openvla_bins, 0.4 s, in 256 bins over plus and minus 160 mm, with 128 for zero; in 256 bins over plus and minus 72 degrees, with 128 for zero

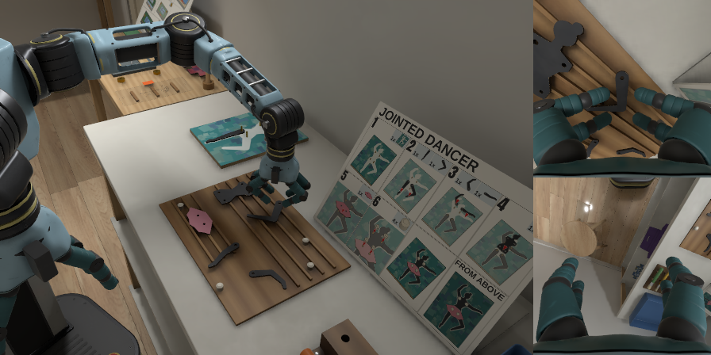R -235 142 479, -2 79 62, 61 -48 64, 112, tips 19 -66 131, 19 66 131, -19 66 131, -19 -66 131. L 26 56 1019, -2 79 62, 97 17 -18, 26, tips 19 21 109, 19 -21 109, -19 -21 109, -19 21 109. Base. Camera 711, 2 -79 -62

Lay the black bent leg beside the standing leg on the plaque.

128 128 128 128 128 128 255 128 128 128 128 128 128 128 128 128 128 128 128 127 135 133 128 128 128 58 128 128 128 128 128 128 128 128 128 128 128 128 128 128 128
